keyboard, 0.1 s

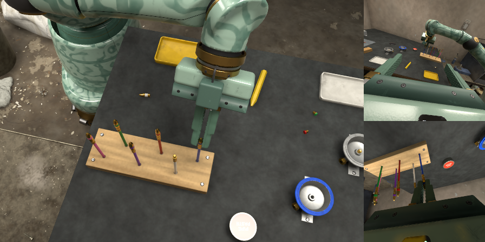R 33 490 185, -15 80 -57, 96 -2 -28, 7. L 151 386 624, -18 10 -98, -98 -6 18, 110. Camera 627, 0 92 40, 100 0 0

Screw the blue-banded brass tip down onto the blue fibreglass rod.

R> a1 s1 q9 z7
